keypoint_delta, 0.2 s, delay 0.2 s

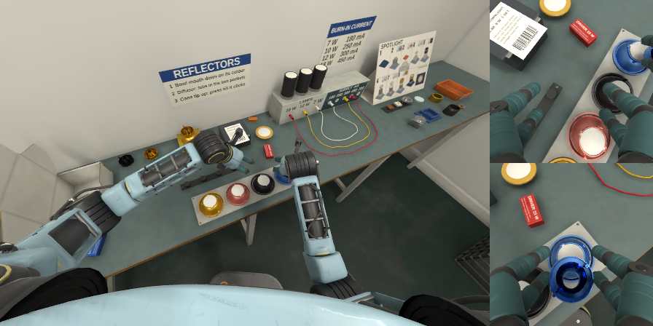R 167 563 378, 12 84 53, 98 0 -22, 49, tips 19 -33 131, 19 32 131, -19 34 131, -19 -34 131. L -20 536 390, 30 85 43, 82 0 -57, 74, tips 19 45 131, 19 -45 131, -19 -45 131, -19 45 131. Base. Camera 1456, 0 82 58, 100 0 0

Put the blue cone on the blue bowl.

R510512518505501499496501501t500500500i500501500m500488498r500513498 L500500500504500498497500503t500500500i500500500m500500500r500500500 B500500500
